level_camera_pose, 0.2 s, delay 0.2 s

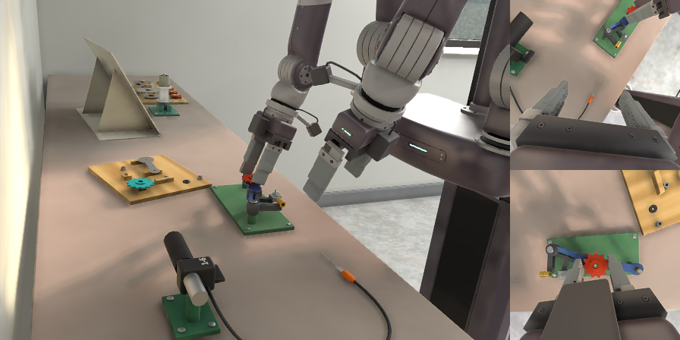R 23 346 923, -33 93 -18, -46 0 89, 47. L 139 248 669, -22 90 37, 69 -13 72, 94. Base. Camera 419, 3 34 94, 100 -7 0
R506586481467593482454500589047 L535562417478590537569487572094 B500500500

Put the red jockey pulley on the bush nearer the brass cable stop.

R506587481467593482454500589058
